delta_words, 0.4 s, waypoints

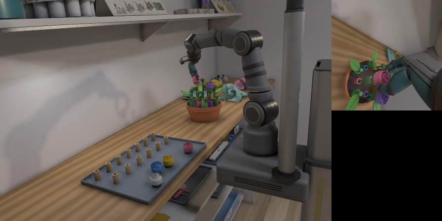R 136 274 1414, 26 96 4, -18 0 98, 36, tips 13 14 104, 20 63 105, 5 63 105. Base. Camera 524, -2 30 95, 100 8 0

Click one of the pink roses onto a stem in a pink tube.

R right 7 down 8 away 8 tipaway 0 close 15t503532490i498483496m500484495 B500500500
